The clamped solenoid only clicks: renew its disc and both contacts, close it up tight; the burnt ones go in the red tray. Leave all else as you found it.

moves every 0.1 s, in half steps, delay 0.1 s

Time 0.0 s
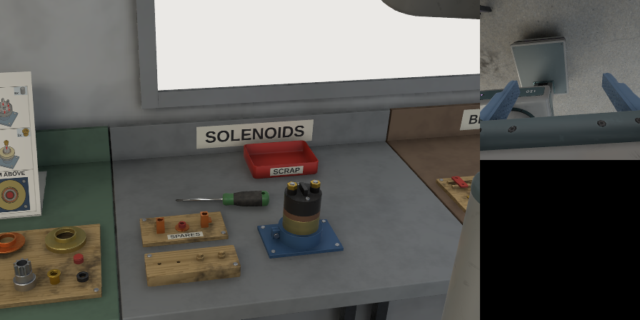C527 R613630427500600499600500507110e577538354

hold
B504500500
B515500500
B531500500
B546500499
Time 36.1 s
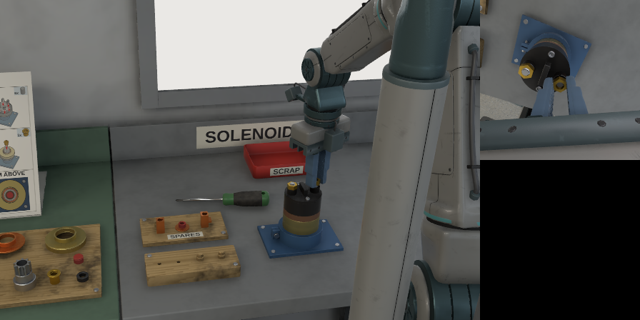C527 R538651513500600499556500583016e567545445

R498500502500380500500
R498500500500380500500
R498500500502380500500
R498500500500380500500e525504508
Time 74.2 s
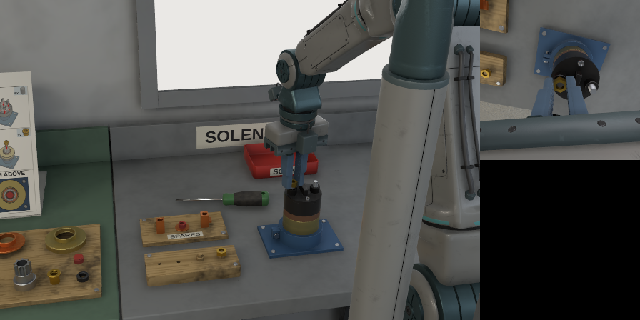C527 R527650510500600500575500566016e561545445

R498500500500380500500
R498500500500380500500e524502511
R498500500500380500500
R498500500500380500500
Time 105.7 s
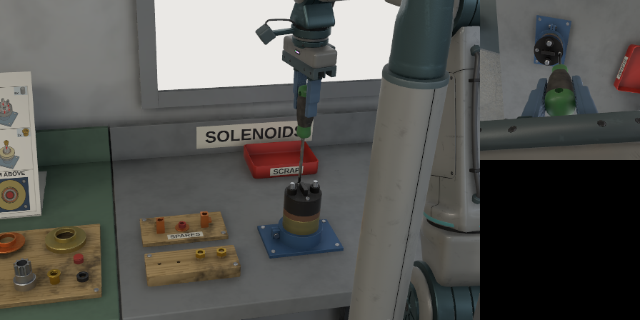C527 R531616519501600500439500579032e565543439

R500506500498378502500
R500506500498388500500
R500506498500402500500
R500506498500438500500
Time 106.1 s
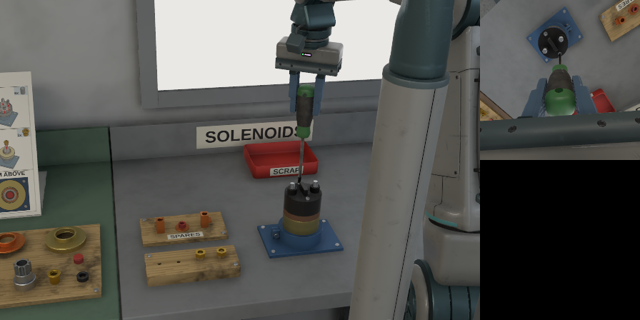C527 R531616519501600500401501516032e566543439

hold
hold
R500506500498498500500
hold
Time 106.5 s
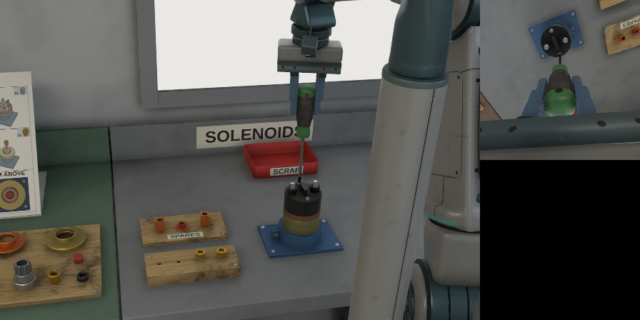C527 R531616518500600501400500505032e567543439

hold
R498498500
R498490500498506500500
R500488500498536500500
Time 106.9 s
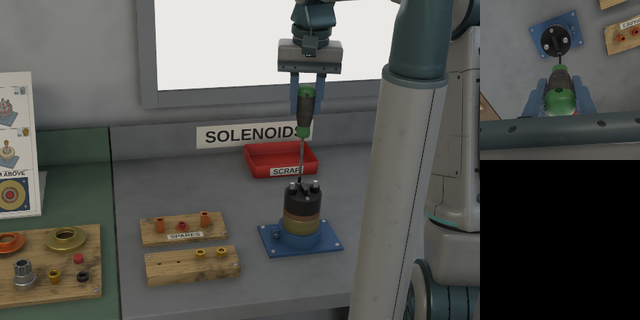C527 R531615519500600500400500506032e567543439

R500492500500570500500
R500498500500598500500
R498500500500612500500
R500500500500620500500
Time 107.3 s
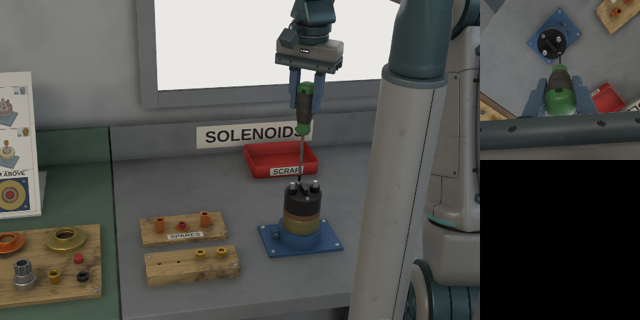C527 R531615519500600500421500561032e565543439

R500500500500620500500
R500500502500620500500
R500500502500620500500
R500498502500620500500
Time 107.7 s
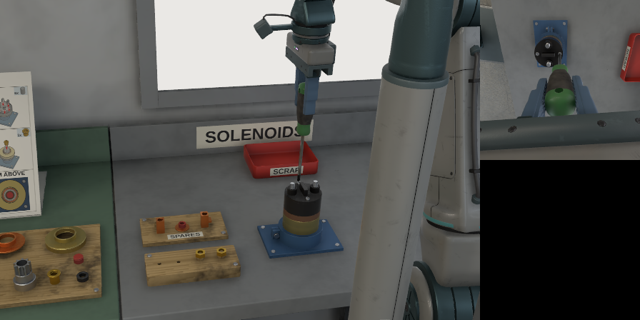C527 R530615519500600500492500600032e564543438

R502498500500620500500
R502498500500620500500
R502500500500620500500
R500500502500620500500
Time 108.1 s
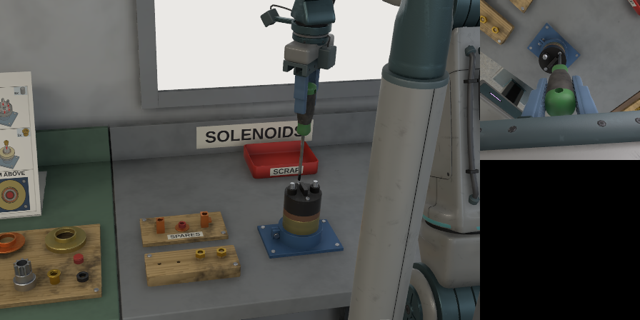C527 R531614519501600500568500573032e562543438

R500500500500620500500
R502500500500620502500
R502500500500620502500
R502498498500620500500
